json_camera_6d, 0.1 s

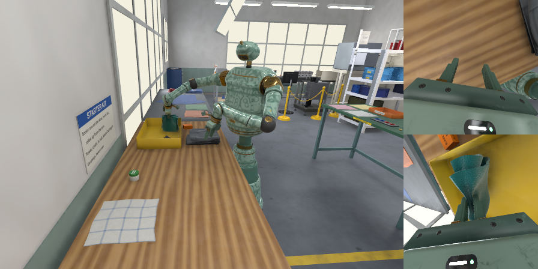R -294 -162 1943, -7 61 79, 5 79 -61, 14. L 44 13 1402, -30 80 51, 55 -29 78, 55. Base. Camera 1518, 2 -93 -36
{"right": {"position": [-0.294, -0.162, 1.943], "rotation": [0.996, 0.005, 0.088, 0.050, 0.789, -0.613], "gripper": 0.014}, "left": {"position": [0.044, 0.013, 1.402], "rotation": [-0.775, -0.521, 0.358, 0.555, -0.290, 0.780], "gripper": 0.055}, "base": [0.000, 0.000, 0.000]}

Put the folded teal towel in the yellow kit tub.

{"right": {"position": [-0.293, -0.151, 1.939], "rotation": [0.996, 0.001, 0.087, 0.051, 0.804, -0.593], "gripper": 0.007}, "left": {"position": [0.044, 0.013, 1.402], "rotation": [-0.775, -0.521, 0.357, 0.555, -0.290, 0.780], "gripper": 0.055}, "base": [0.000, 0.000, 0.000]}
